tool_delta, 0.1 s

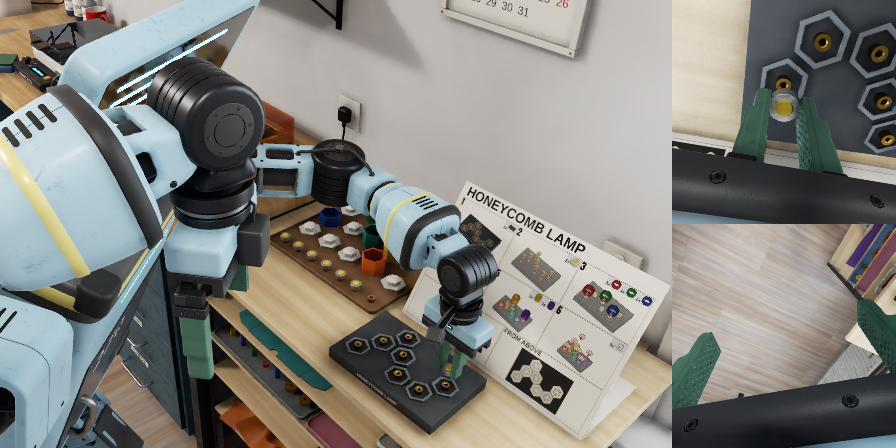R -90 428 476, 0 100 0, 15 0 99, 110. L 230 845 838, 0 100 1, -66 0 75, 21. Base. Camera 927, 2 55 83, 100 -4 0

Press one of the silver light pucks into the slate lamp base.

R500500500 L499499510500500500479
